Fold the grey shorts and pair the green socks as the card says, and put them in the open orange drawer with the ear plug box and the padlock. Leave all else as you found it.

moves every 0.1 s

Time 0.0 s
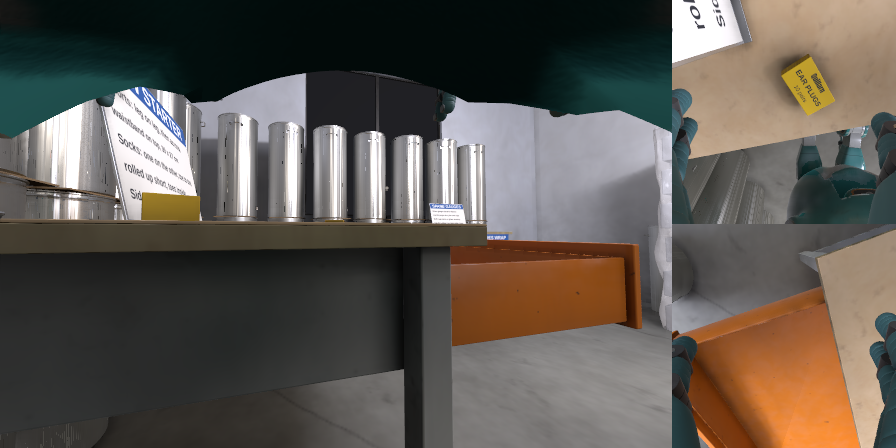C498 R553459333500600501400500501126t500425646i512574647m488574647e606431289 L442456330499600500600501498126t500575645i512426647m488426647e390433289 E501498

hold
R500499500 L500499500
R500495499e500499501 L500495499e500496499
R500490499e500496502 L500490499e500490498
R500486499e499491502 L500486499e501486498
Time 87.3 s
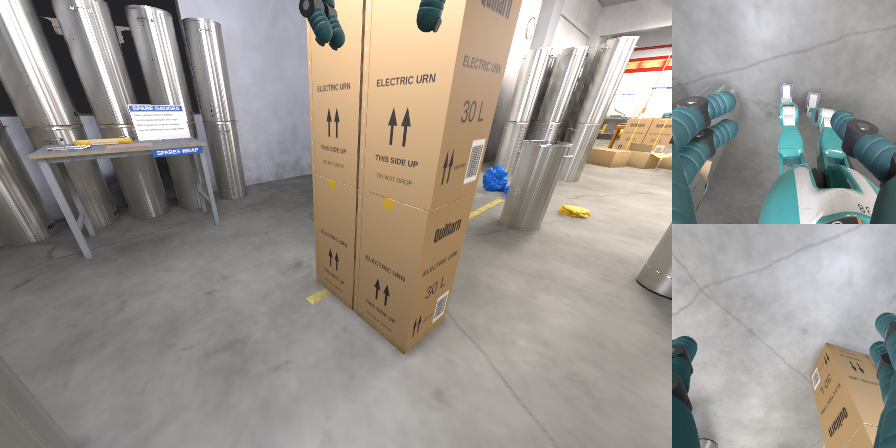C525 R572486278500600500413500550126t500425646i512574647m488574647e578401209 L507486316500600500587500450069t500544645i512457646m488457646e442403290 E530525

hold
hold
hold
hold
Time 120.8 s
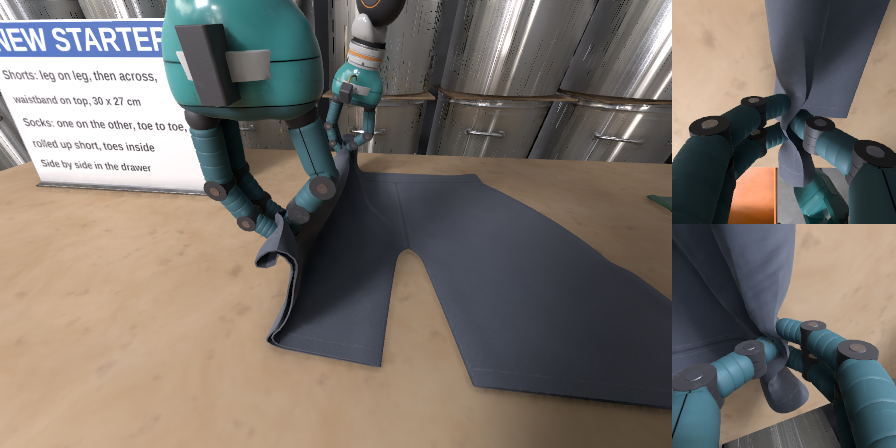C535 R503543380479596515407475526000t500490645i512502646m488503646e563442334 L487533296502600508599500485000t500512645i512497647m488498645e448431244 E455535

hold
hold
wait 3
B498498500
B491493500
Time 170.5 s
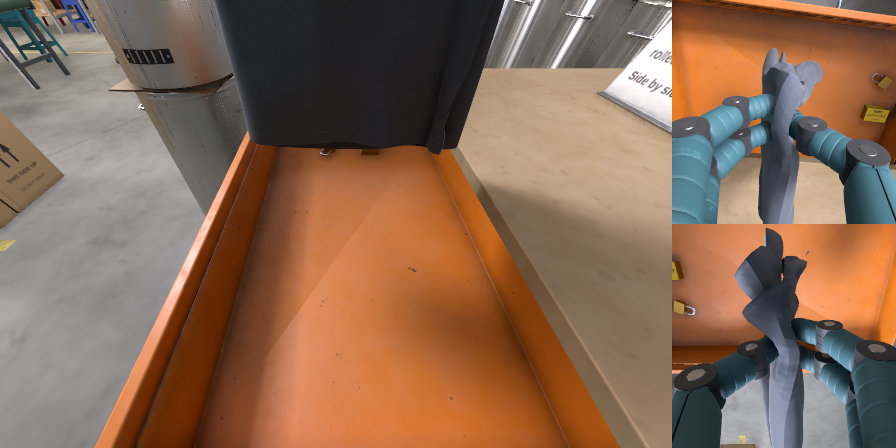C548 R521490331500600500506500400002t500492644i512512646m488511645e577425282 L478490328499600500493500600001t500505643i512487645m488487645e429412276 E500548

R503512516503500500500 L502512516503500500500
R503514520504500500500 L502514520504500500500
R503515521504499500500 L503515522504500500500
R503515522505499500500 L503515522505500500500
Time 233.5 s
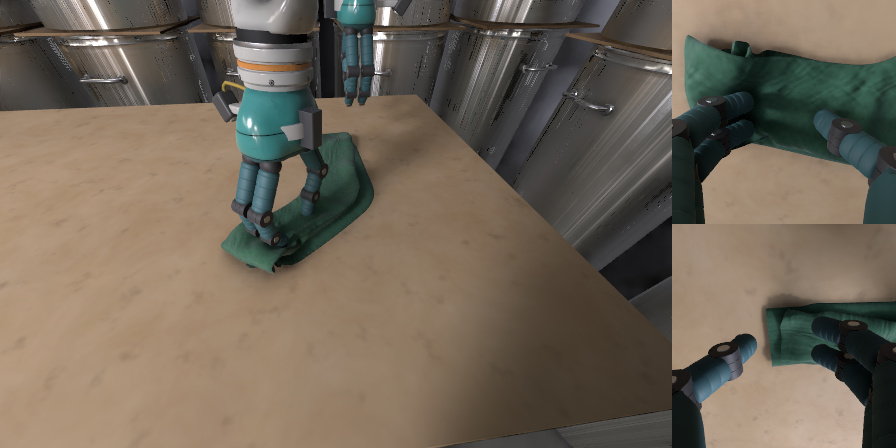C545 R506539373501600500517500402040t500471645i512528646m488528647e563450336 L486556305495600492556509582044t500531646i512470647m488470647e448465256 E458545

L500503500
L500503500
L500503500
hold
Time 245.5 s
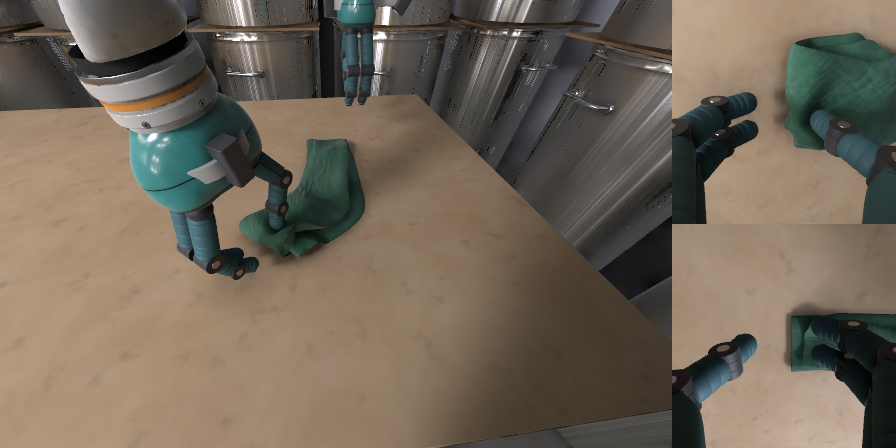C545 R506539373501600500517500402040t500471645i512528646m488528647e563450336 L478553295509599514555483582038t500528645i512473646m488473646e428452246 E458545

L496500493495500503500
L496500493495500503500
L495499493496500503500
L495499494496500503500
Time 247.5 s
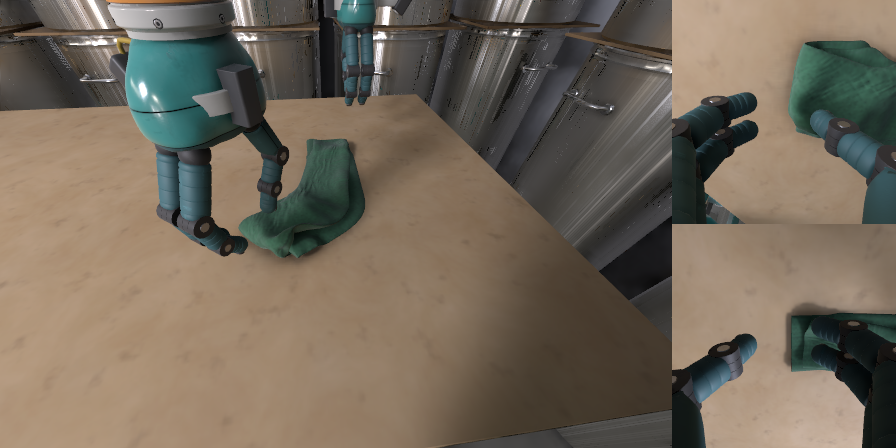C545 R506539373501600500517500402040t500471645i512528646m488528647e563450336 L478545295500600500549500587038t500528645i512473646m488473646e434448249 E458545

L504496508500497500500
L504496507500497500500
L504497507500497500500
L504497507500497500500
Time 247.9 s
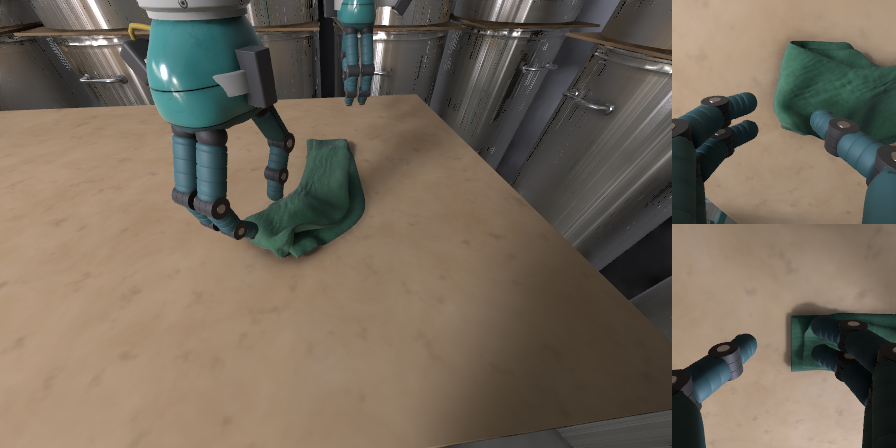C545 R506539373501600500517500402040t500471645i512528646m488528647e563450336 L480544298500600500544500590038t500528645i512473646m488473646e436449250 E458545

L504497507500498500500
L504497507500498500500
L505497507500497500500
L505496507501497500500
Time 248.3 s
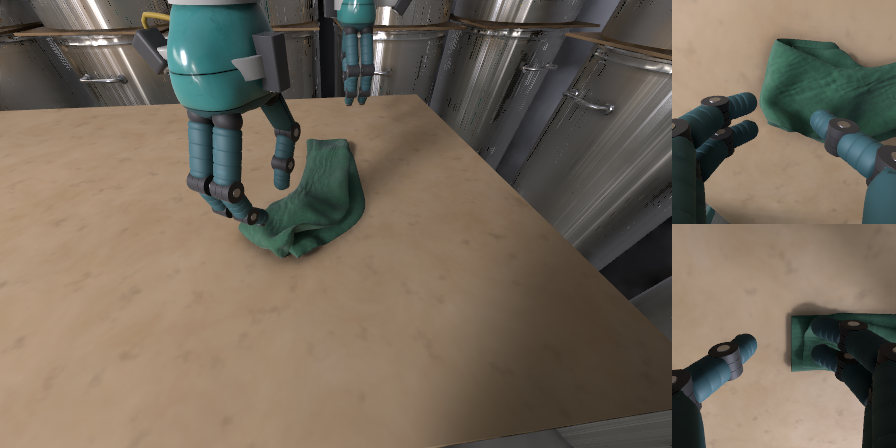C545 R506539373501600500517500402040t500471645i512528646m488528647e564450336 L482542301500600500541501591038t500528645i512473646m488473646e439449252 E458545

L504496507501497500500
L503497508500497500500
L504497507500497500500
L504497507500497499500
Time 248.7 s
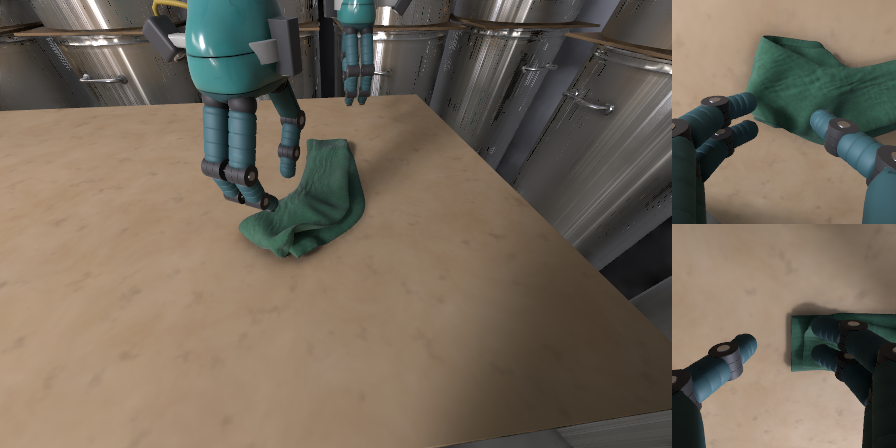C545 R506539373501600500517500402040t500471645i512528646m488528647e564450336 L483541305499600500537500593038t500528645i512473646m488473646e441450253 E458545

L504497507500497499500
L504497507500497500500
L504497507500497500500
L504497507500498500500
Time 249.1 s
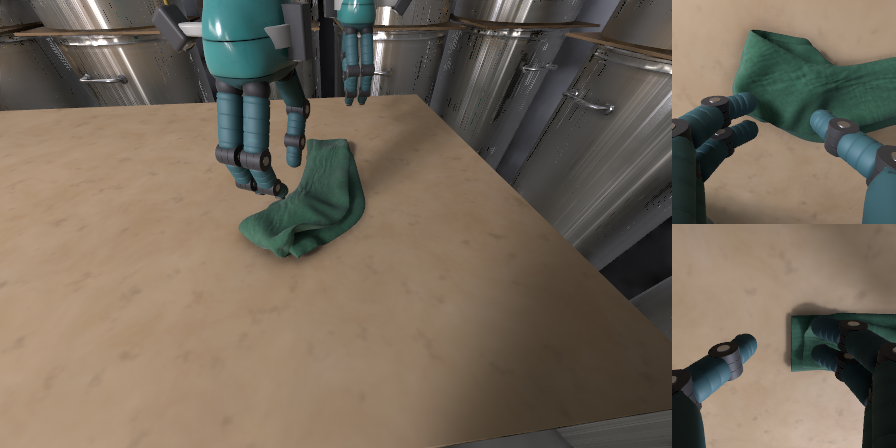C545 R506539373501600500517500402040t500471645i512528646m488528647e563450336 L485539308500600500532500595038t500528645i512473646m488473646e444450254 E458545

L505497507500498500500
L504496508500497500500
L504497508500497500500
L504497507500497500500
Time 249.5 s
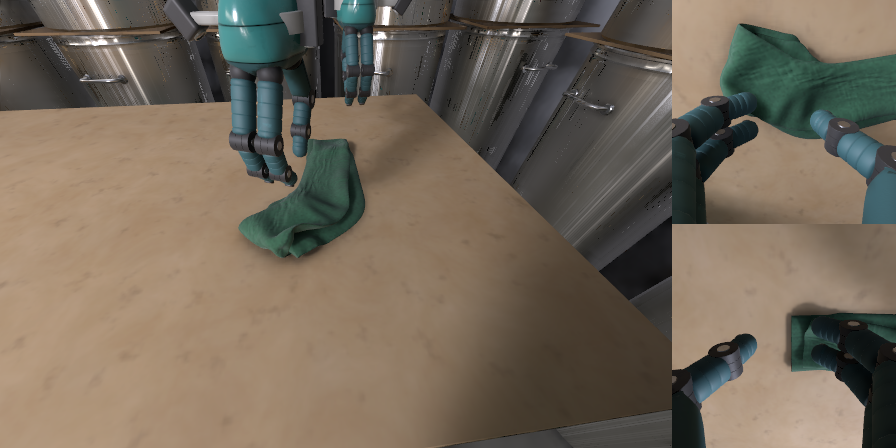C545 R506539373501600500517500402040t500471645i512528646m488528647e563450336 L487538311500600500529500596038t500528645i512473646m488473646e447451255 E458545

L504497507500497500500
L504497507500497500500
L504497506500497500500
L503497505
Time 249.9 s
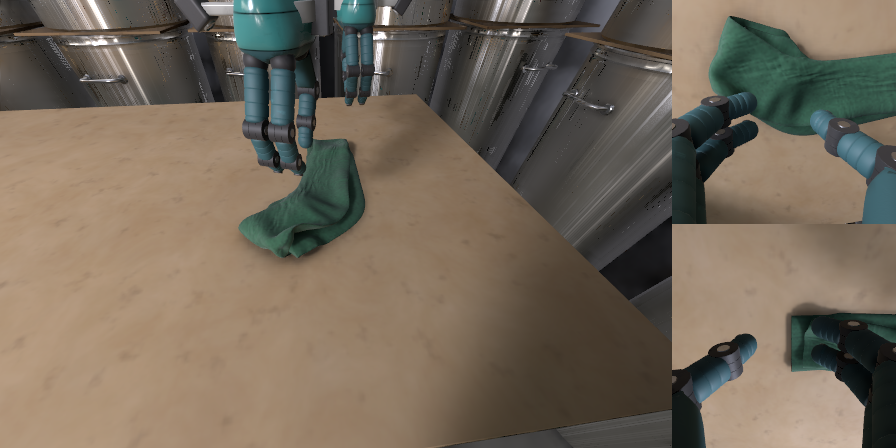C545 R506539373501600500517500402040t500471645i512528646m488528647e563450336 L489537314500600500524500597038t500528645i512473646m488473646e450452256 E458545

L503498504500499500500
hold
L500500501
hold
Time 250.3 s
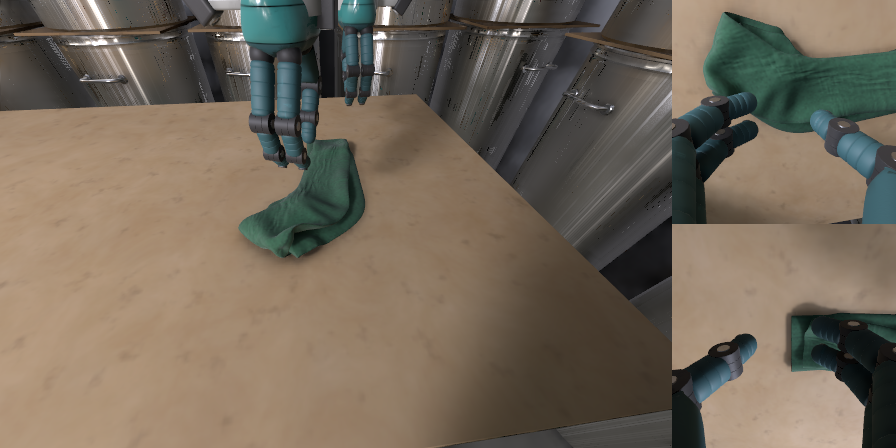C545 R506539373500600500517500402040t500471645i512528646m488528647e563450336 L490536315500600500523500597038t500528645i512473646m488473646e452453256 E458545

hold
L500505500t500505500i500495500m500495500
L501510501498501501500t500508500i500492500m500492500
L503514502497503501500
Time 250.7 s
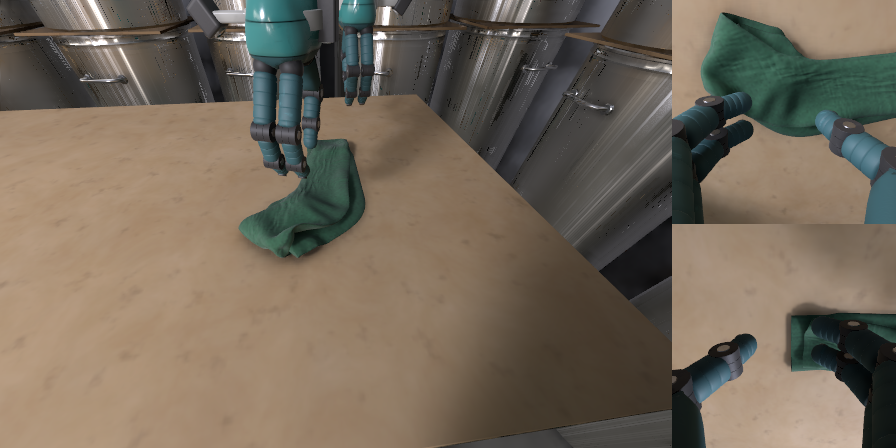C545 R506539373501600500517500402040t500471645i512528646m488528647e564450336 L490539316499600498525502597049t500534645i512467646m488468646e453455257 E458545

L504517502496504501500i500496500
L503519501497503501500
L501520501498502501500
L500519501
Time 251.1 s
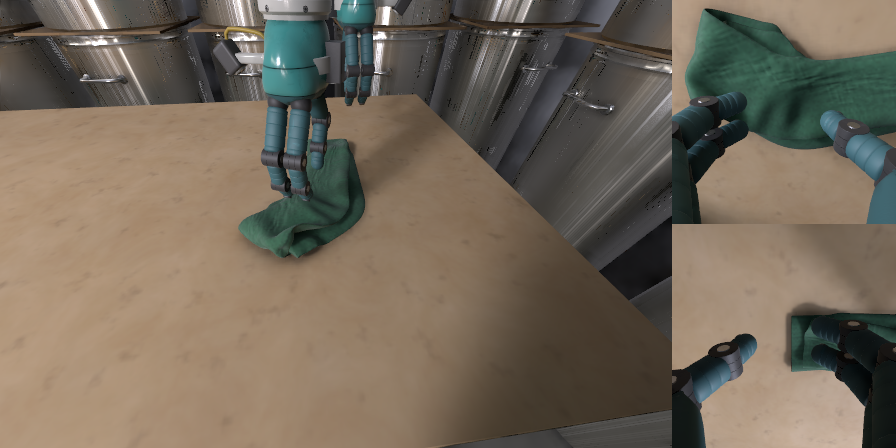C545 R506539373501600500517500402040t500471645i512528646m488528647e563450336 L491547316498600494529507596053t500536645i512465646m488465646e458463258 E458545

L500519500
L500515500
L501510500500500500500
L500505500
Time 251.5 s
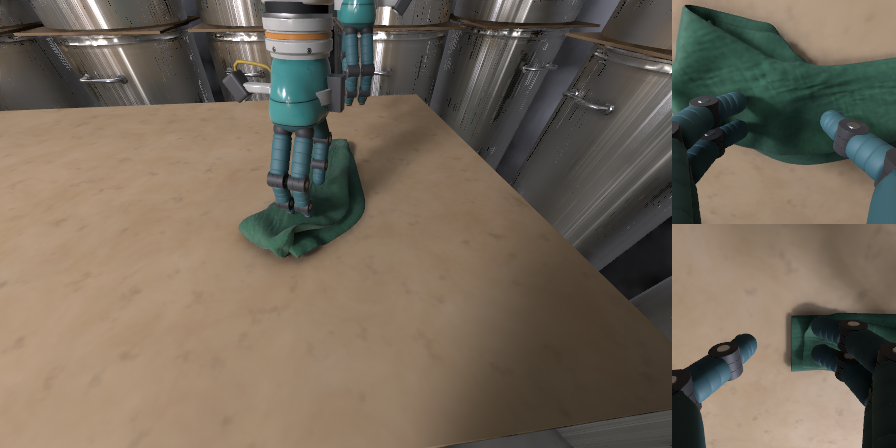C545 R506539373500600500517500402040t500471645i512528646m488528647e564450336 L491553316498600494529507596054t500536645i512465646m488465646e460467258 E458545

hold
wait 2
L500500500
L500502500
L500503500
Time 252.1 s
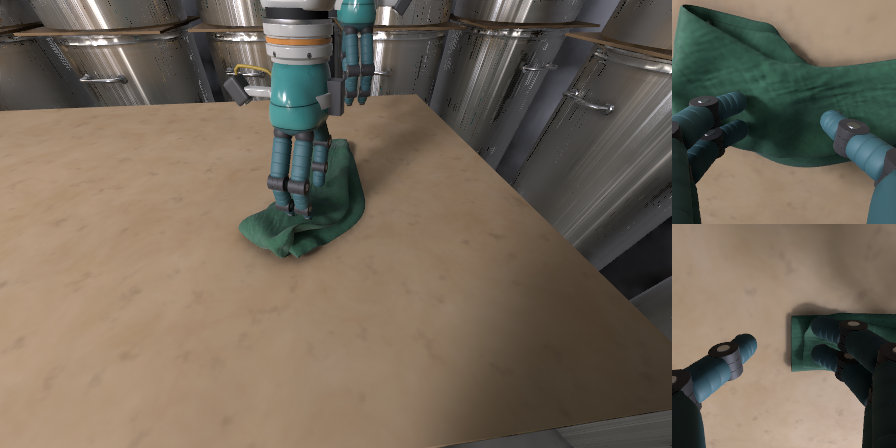C545 R506539373500600500517500402040t500471645i512528646m488528647e563450336 L491554316498600494529507596054t500536645i512465646m488465646e460468258 E458545

L500503500
L500503500
L500503500
L500503500
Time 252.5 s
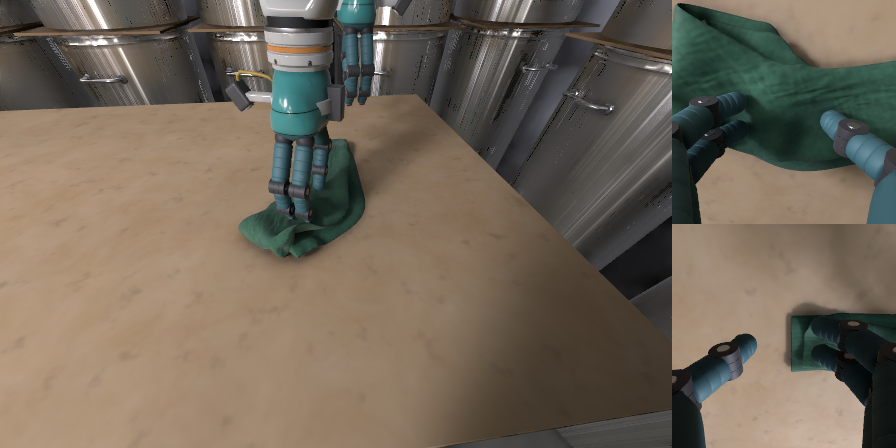C545 R506539373501600500517500402040t500471645i512528646m488528647e563450336 L491555316498600494529507596054t500536645i512465646m488465646e461469258 E458545

L500503500
L500503500
L500503500
L500504499
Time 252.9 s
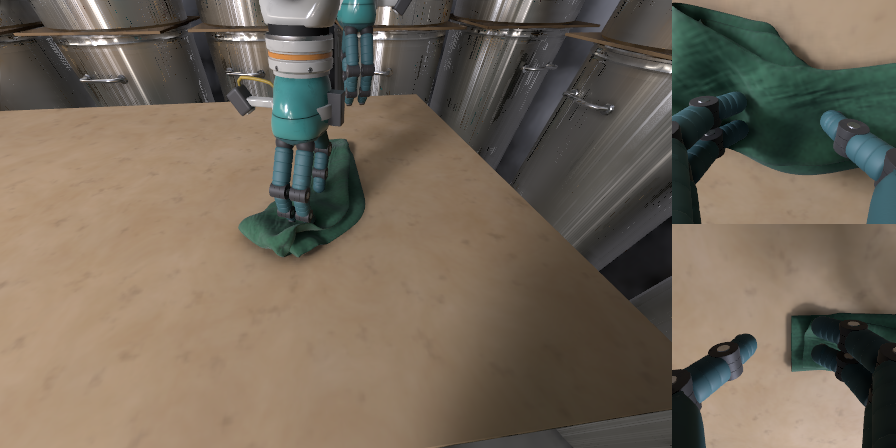C545 R506539373500600500517500402040t500471645i512528646m488528647e563450336 L491556316498600494529507596053t500536645i512465646m488465646e461470258 E458545

L500504499
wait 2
Lt500500501i500499501
L500502500t500496501i500504501m500504501
L500502501t500495500
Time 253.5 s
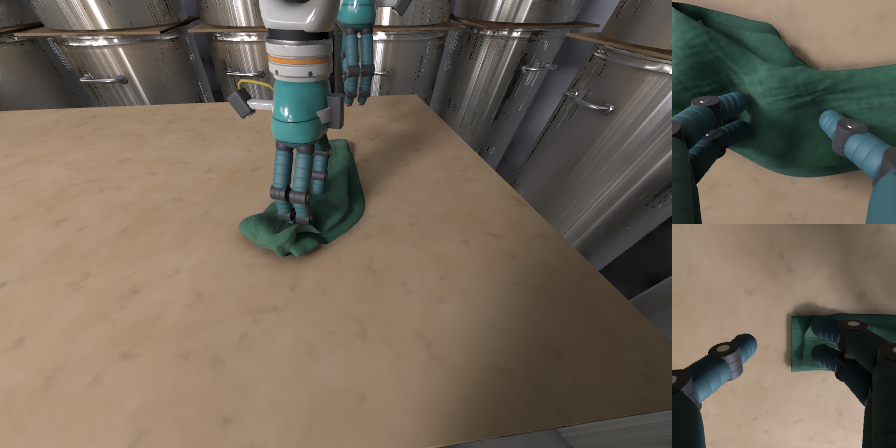C545 R506539373501600500517500402040t500471645i512528646m488528647e563450336 L491557316498600494529507596051t500535646i512467647m488467647e461470258 E458545

Lt500495500i500505500m500505500
L501503502t500495500i500505500m500505500
L501503503t500495500i500506500m500506500
Lt500495500
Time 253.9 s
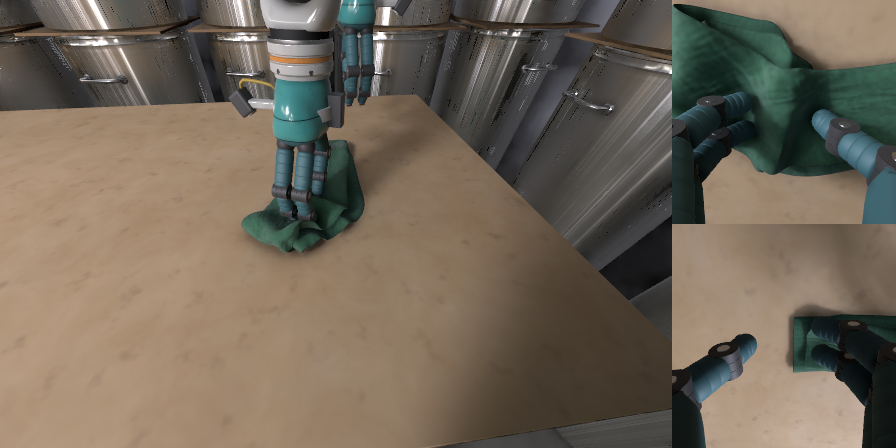C545 R506539373501600500517500402040t500471645i512528646m488528647e563450336 L491557317498600494529507596041t500529646i512470647m488471647e462471258 E458545

L501503502t500495500i500506500m500505500
L501503503t500495500m500506500
L501502503t500495500i500506500
L501503503t500495500m500506500
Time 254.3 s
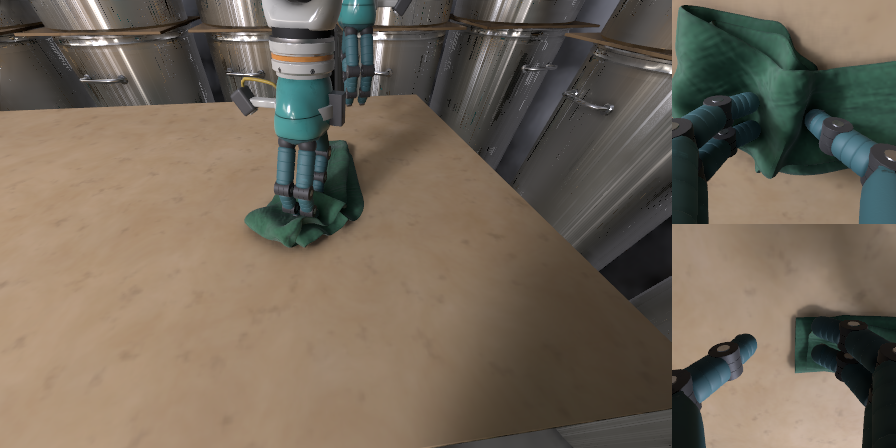C545 R506539373501600500517500402040t500471645i512528646m488528647e563450336 L491557318498600493529507596031t500524646i512475647m488476647e464472258 E458545

Lt500495500i500505500m500506500
L501503502t500495500i500505500m500506500
L501503503t500495500i500505500m500506500
L502503503t500495500i500505500m500506500
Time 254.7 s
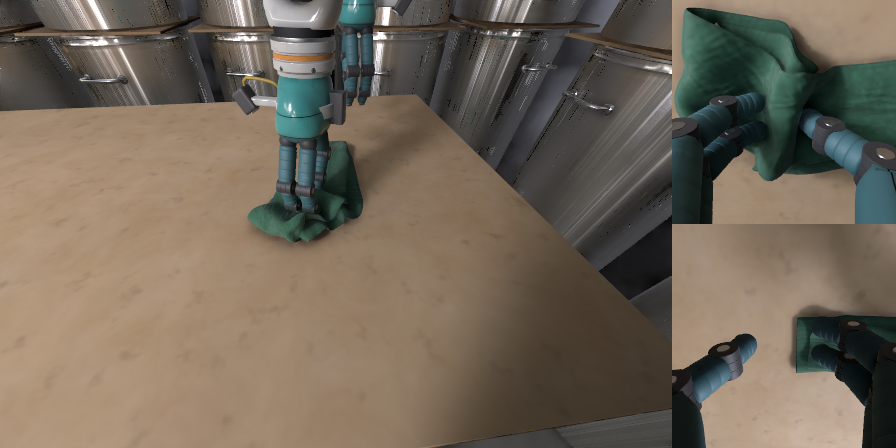C545 R506539373501600500517500402040t500471645i512528646m488528647e563450336 L491557319498600493529507596022t500518646i512479647m488480647e465473258 E458545

L501503502t500494500i500505500m500506500
L501503502t500494500i500505500m500506500
L501503503t500494500i500505500m500506500
Lt500494499i500505500m500507499
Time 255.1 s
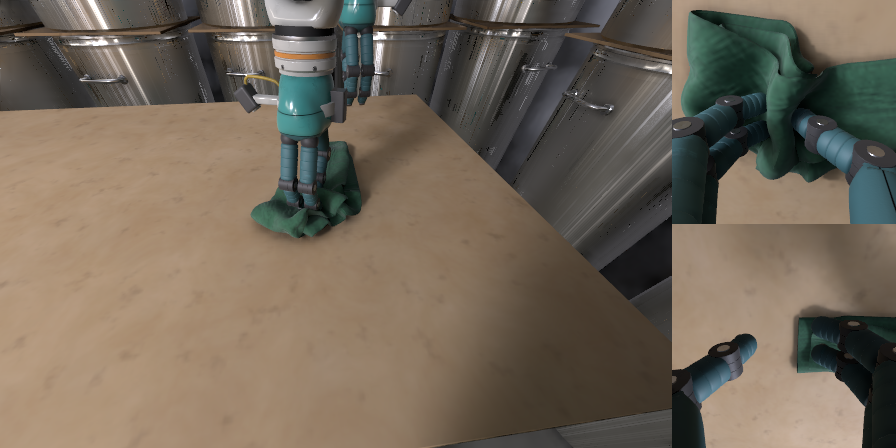C545 R506539373501600500517500402040t500471645i512528646m488528647e563450336 L492556320498600493529507596013t500513646i512482647m488484648e467474258 E458545

L501503502t500493499i500506500m500503499
L502503503t500493499i500506500m500502499
L502504503t500498499i500507499
Lt500493497i500507498m500508498
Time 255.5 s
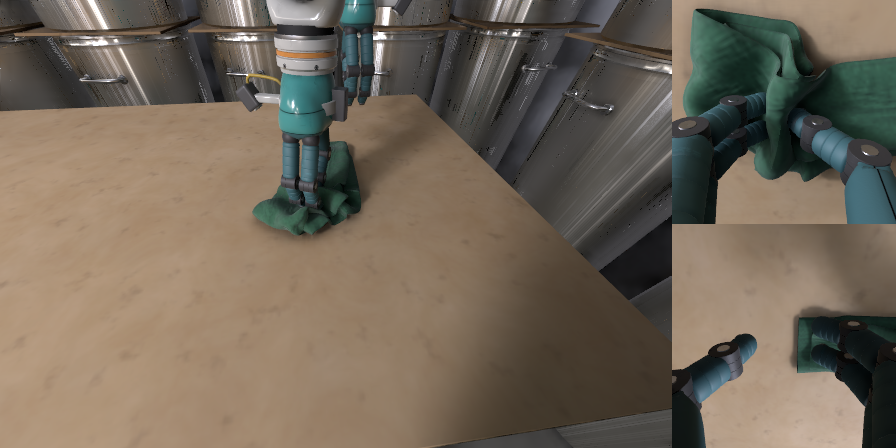C545 R506539373500600500517500402040t500471645i512528646m488528647e563450336 L492556320498600493529507596010t500511646i512484648m488483647e469475258 E458545

L501503501t500482491i500515494m500517494
Lt500473484i500522490m500525490
Lt500472482i500523489m500525488
hold
Lt500473483m500524489
hold
L500502500500500500500
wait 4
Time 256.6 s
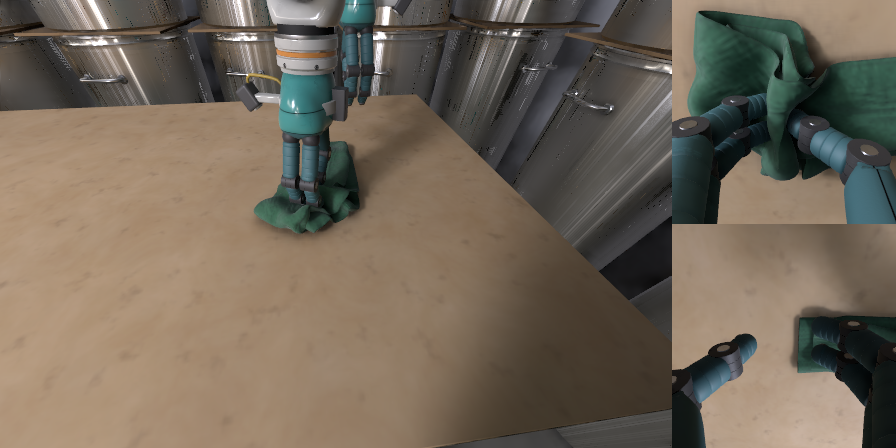C545 R506539373500600500517500402040t500471645i512528646m488528647e563450336 L492556320498600493529507596004t500508645i512486646m488486647e469475258 E458545

L501500502502499499500
L501497503505498499500
L501493504507497498500
L501489505509496498500
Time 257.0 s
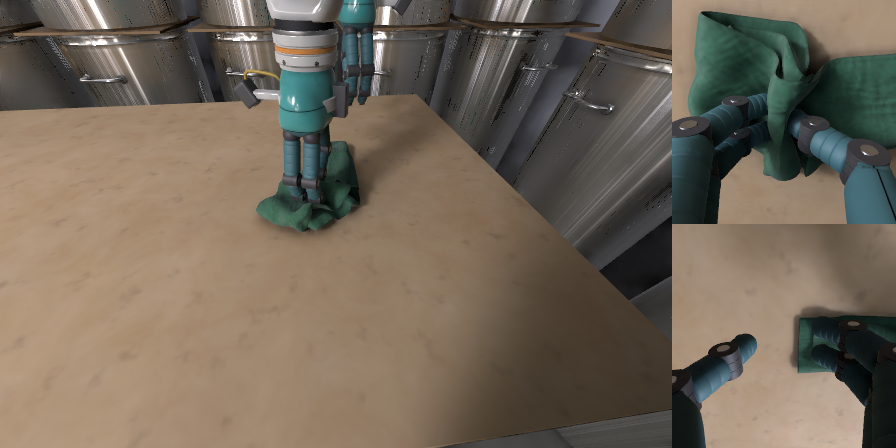C545 R506539373500600500517500402040t500471645i512528646m488528647e564450336 L492555321499600499526501597004t500508645i512486646m488486646e464471258 E458545

L501487505509496497500
L501488505509496497500
L500489505510496497500
L500490505511496498500
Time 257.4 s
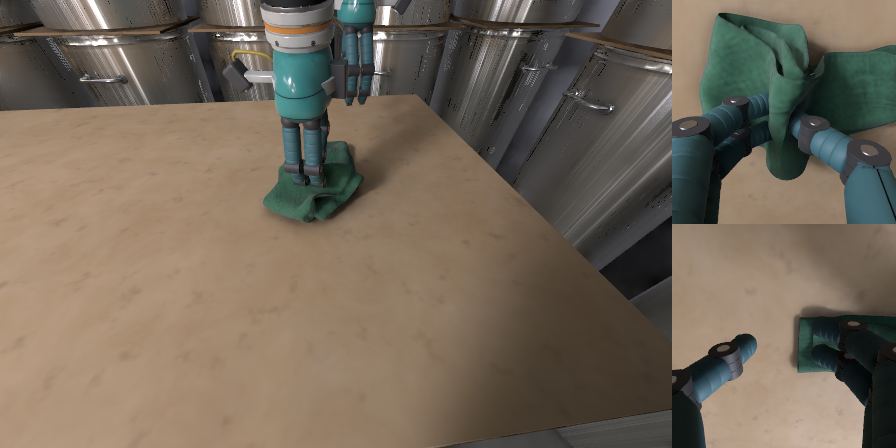C545 R506539373500600500517500402040t500471645i512528646m488528647e564449336 L493550324503599514520486597004t500508645i512486646m488487646e455462257 E458545

L501491505512497498500
L501491505513498498500
L500492505513498498500
L500492506513498498500
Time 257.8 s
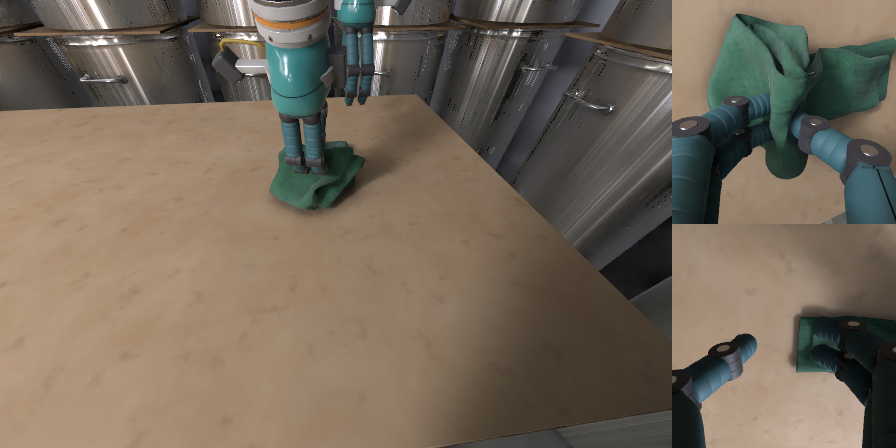C545 R506539373500600500517500402040t500471645i512528646m488528647e564450336 L493546326504594533515467593004t500508645i512487646m488487646e451453256 E458545

L501492506513498498500
L501492505512498498500
L501492505512497498500
L500492505513497498500
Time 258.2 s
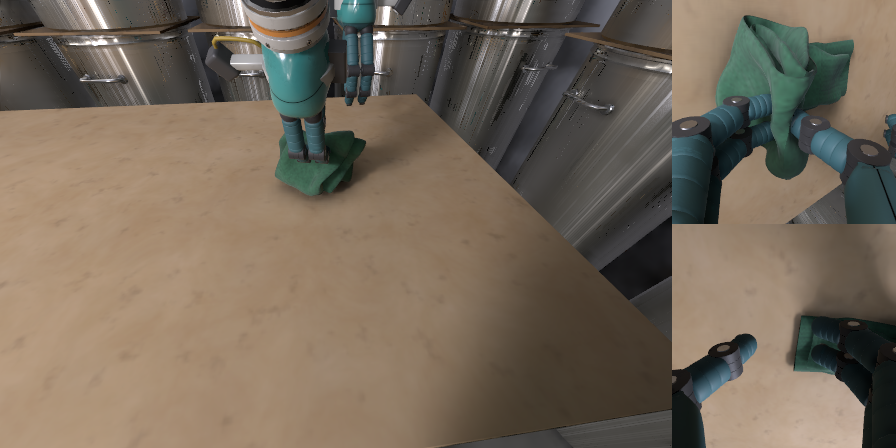C545 R506539373500600500517500402040t500471645i512528646m488528647e564450336 L493542329506586550511450586004t500509645i512487646m488488646e452446255 E458545

L500493505513498498500
L500493505512498498500
L500494504510498498500
L500496504507498499500
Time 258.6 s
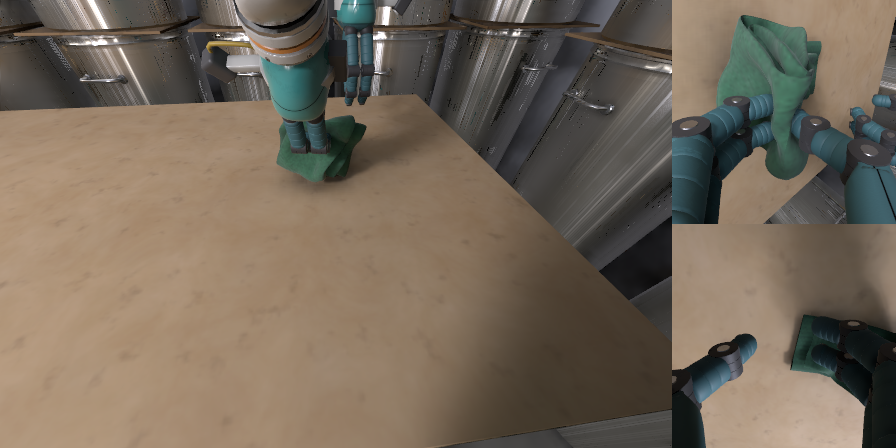C545 R506539373500600500517500402040t500471645i512528646m488528647e564450336 L493539331507576564507436576004t500509646i512488645m488488646e448446254 E458545

L499498503504499500500
hold
L500500500
hold
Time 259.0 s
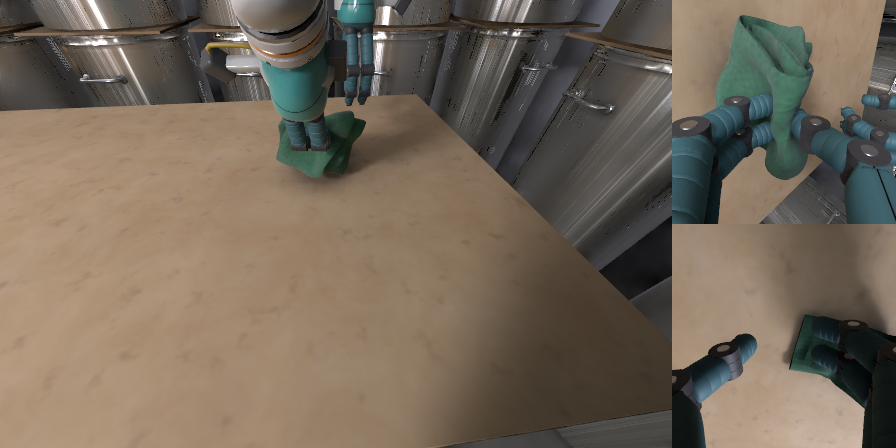C545 R506539373500600500517500402040t500471645i512528646m488528647e563450336 L493538332506574567507433574004t500509646i512488645m488488646e447447254 E458545

hold
hold
hold
hold
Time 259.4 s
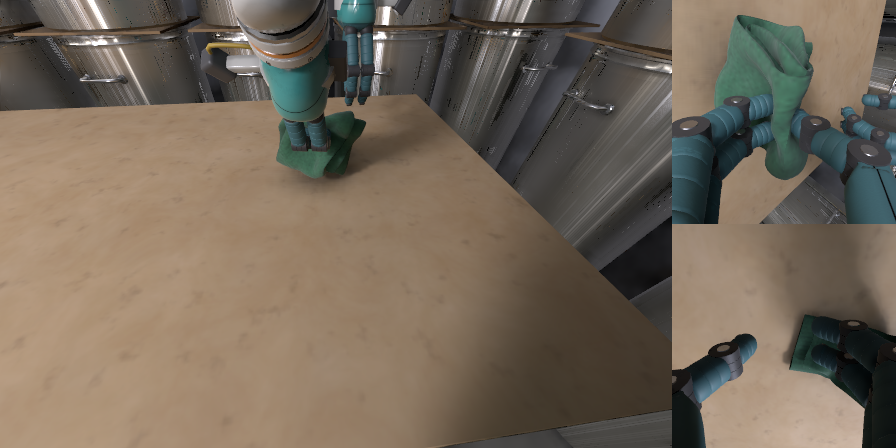C545 R506539373500600500517500402040t500471645i512528646m488528647e564450336 L493538332506574567507433574004t500509646i512488645m488488646e447447254 E458545

L500502498501500500500e499501500
L499504497502500499500e496504500
L498506496503501499500
L498507495504501500500
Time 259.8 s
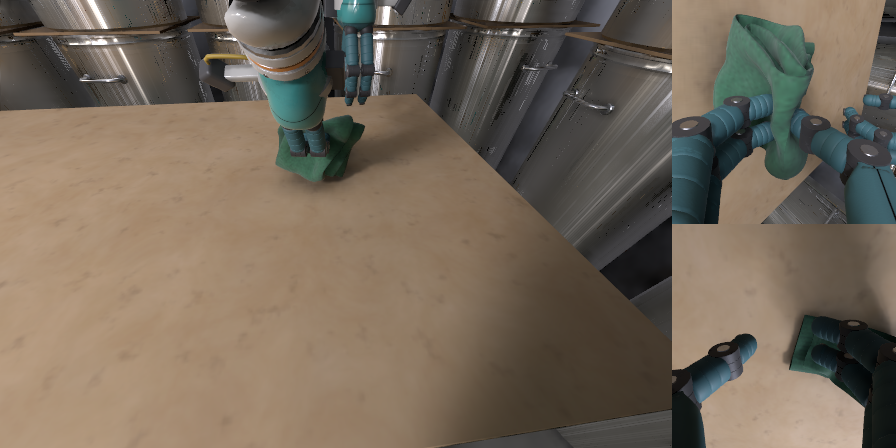C545 R506539373500600500517500402040t500471645i512528646m488528647e563449336 L493540331507573568507431572004t500509646i512488645m488488646e445449254 E458545

L499508494504501500500
L498508494504501500500
L498507494503501500500
L498506494
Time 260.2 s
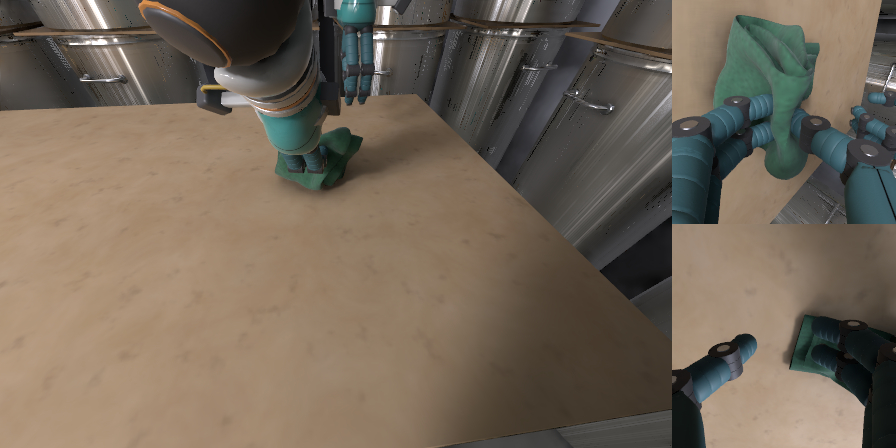C545 R506539373500600500517500402040t500471645i512528646m488528647e564449336 L492543328508569572508427568004t500509646i512488645m488488646e441454253 E458545

L499505493500501500500
L498505492
L498505492499501500500
L498505492
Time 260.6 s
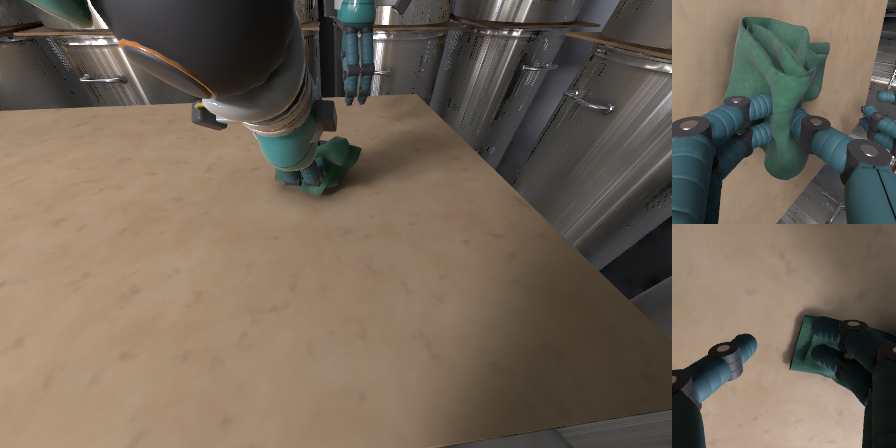C545 R506539373500600500517500402040t500471645i512528646m488528647e564449336 L492545325509569572509428569004t500509646i512488645m488488646e439456252 E458545

L498505492499501500500
L498505492e499498499
L498504492498500500500e501496499
L499503492496500501500e500496499
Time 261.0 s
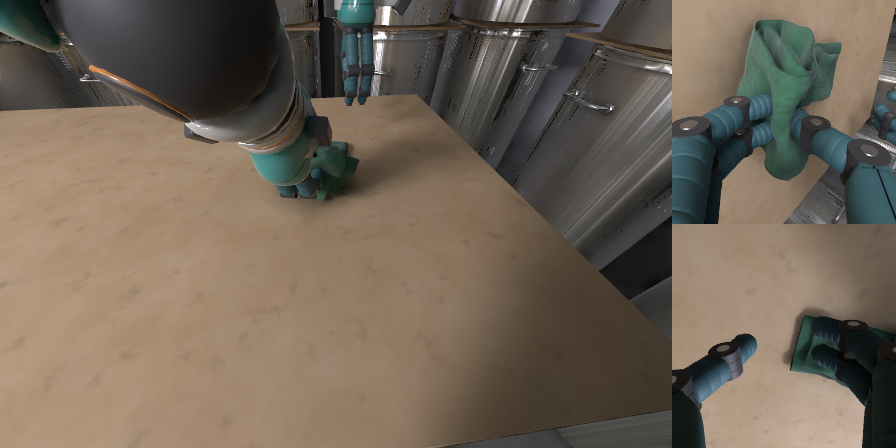C545 R506539373500600500517500402040t500471645i512528646m488528647e564450336 L491547321510571570509429570004t500509646i512488645m488488646e438456252 E458545

L498504492495500501500e501495500
L498504492495500500500e503493501
L499503492495500500500
L499504492495500501500
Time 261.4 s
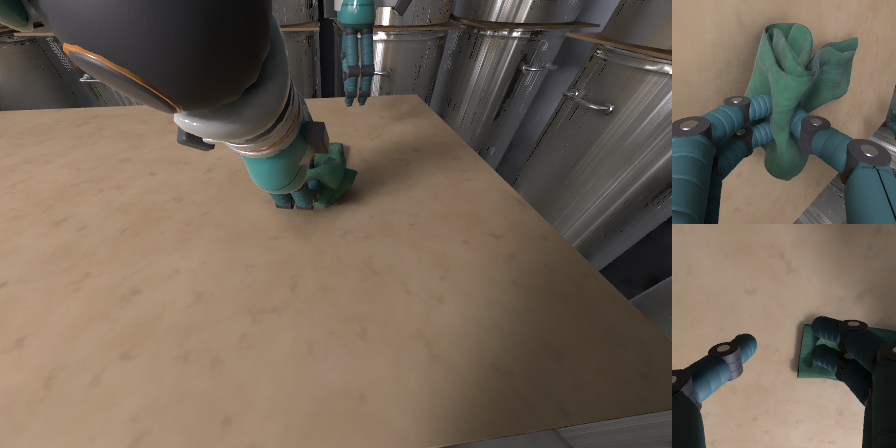C545 R506539373501600500517500402040t500471645i512528646m488528647e563450336 L490549318509576564510435575004t500509646i512488645m488488646e438453252 E458545

L499504492495500501500
L498504492495500501500
L498503493495500501500
L499503493495500500500
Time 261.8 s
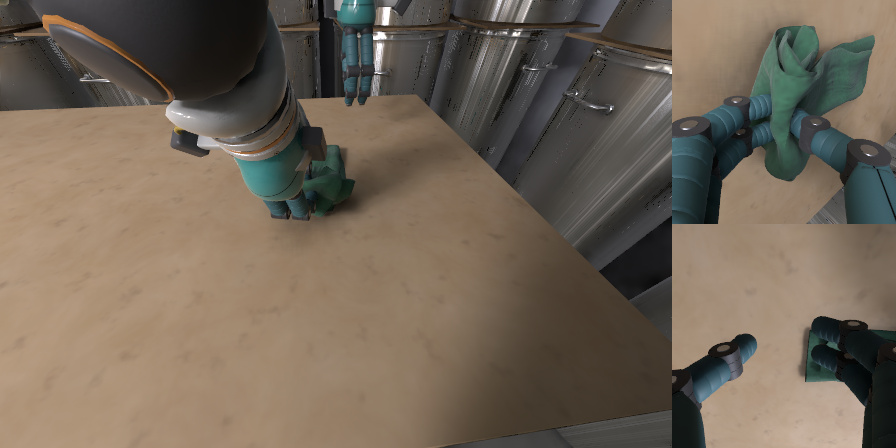C545 R506539373501600500517500402040t500471645i512528646m488528647e563450336 L489551314508581559511441580004t500509646i512488645m488488646e440450252 E458545

L499503492494501500500
L498503491494501501500
L498503492494500501500e512488502
L499504492494500501500e512489502
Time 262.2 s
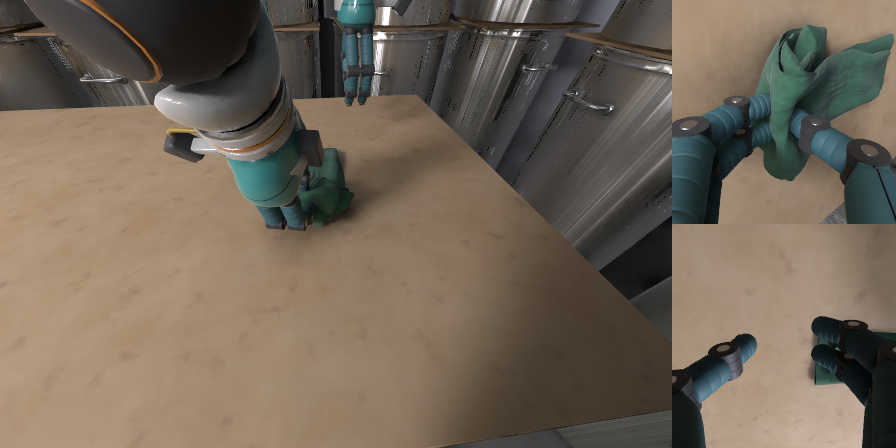C545 R506539373501600500517500402040t500471645i512528646m488528647e564450336 L488552310507586551512448585004t500509646i512487645m488488646e443446253 E458545

L499502494495500501500
L499501496
L499501498498500500500
L500501499499500500500
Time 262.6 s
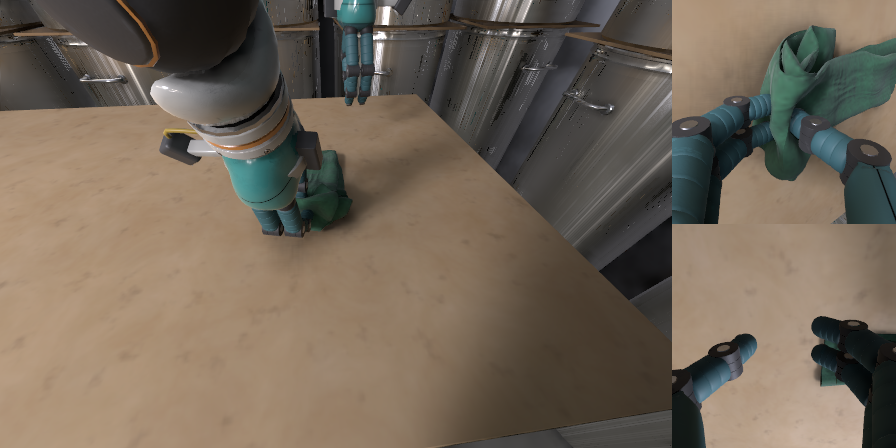C545 R506539373500600500517500402040t500471645i512528646m488528647e564450336 L488553308507588547512453587004t500509646i512487646m488488646e446444253 E458545

hold
hold
hold
L500499500498500500500i500521491m500521490
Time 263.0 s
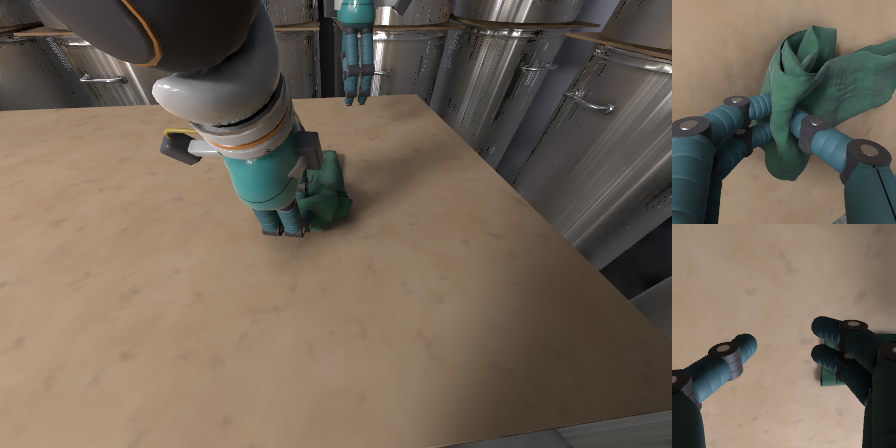C545 R506539373501600500517500402040t500471645i512528646m488528647e564450336 L488553308507588546512453588004t500509646i512487646m488488646e446444253 E458545

L500499499496500501500t500483489i500513495m500513494
L500499499494500501500t500503497i500497499m500497499
L500499498493500501500t500518500i500486501m500486501
L500498499493500501500t500520501i500484501m500483501
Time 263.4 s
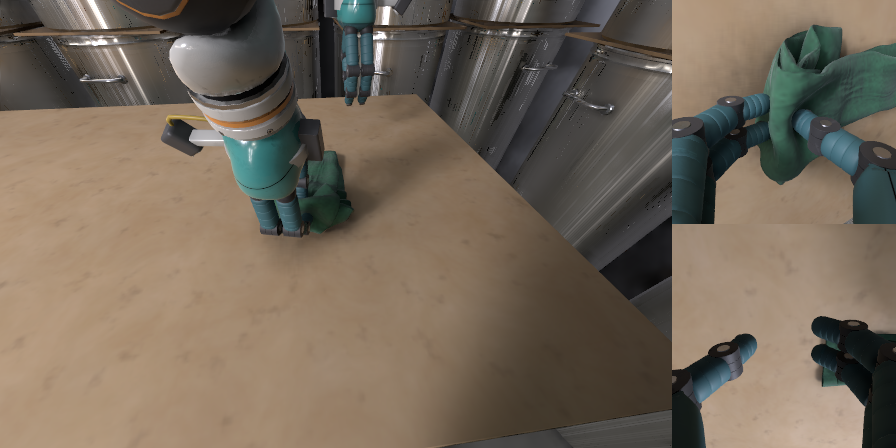C545 R506539373500600500517500402040t500471645i512528646m488528647e563450336 L488552307505592538513461591021t500519645i512480646m488481646e452439253 E458545

L499498498492500501500t500518501i500487501m500486501
L499499497492500501500t500507500i500494500m500494500
L500500495492500501500i500499500
L499500493492500501500t500499500
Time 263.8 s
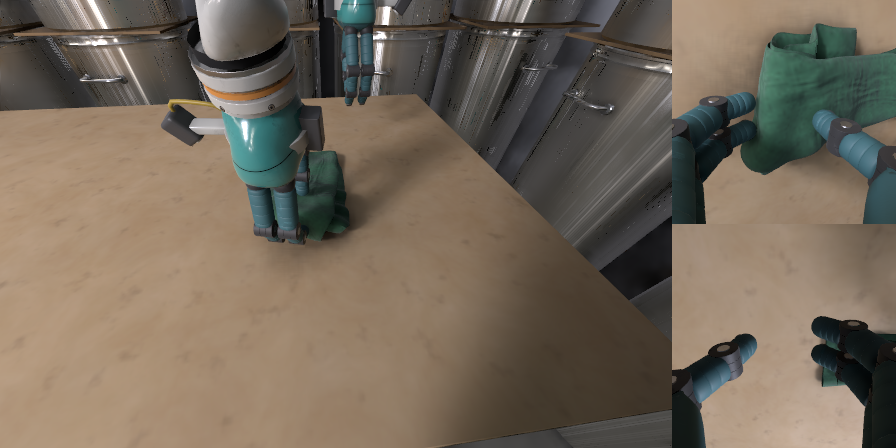C545 R506539373501600500517500402040t500471645i512528646m488528647e564450336 L487552306504596527513473595041t500530645i512472646m488472647e452440254 E458545

L499500492492500501500
L498500492492500501500
L498500491492500501500
L499500491493500501500
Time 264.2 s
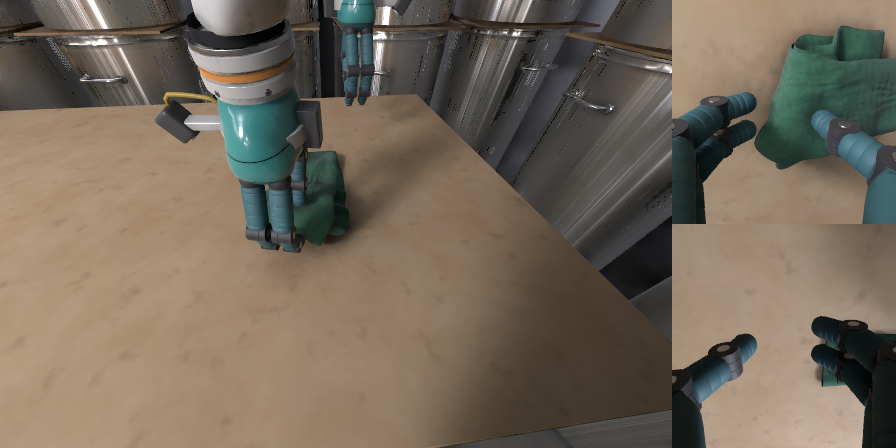C545 R506539373500600500517500402040t500471645i512528646m488528647e564450336 L487552302502599515513484598040t500529645i512472646m488472647e448443253 E458545

L499500490493500501500
L499499490494500501500
L499498490494500501500
L498498491495500500500
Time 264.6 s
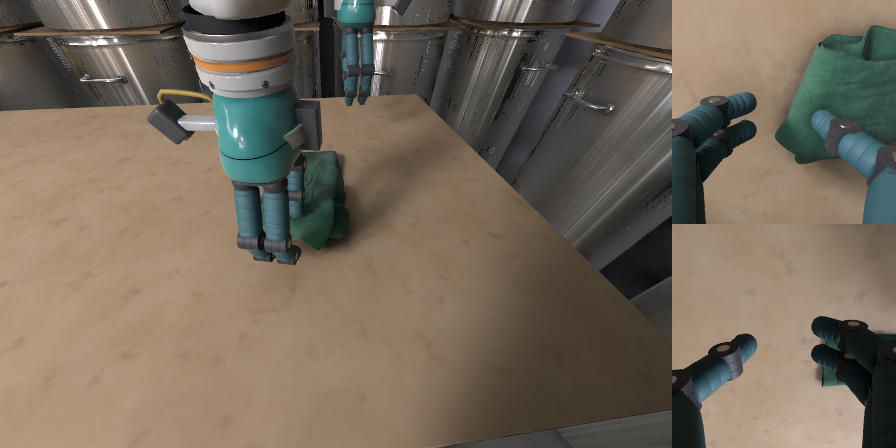C545 R506539373500600500517500402040t500471645i512528646m488528647e564450336 L486552297501600506514494599040t500529645i512472646m488472647e447444253 E458545

L498497493495500500500
L499494494496500501500
L500491497497500501500
L500489499
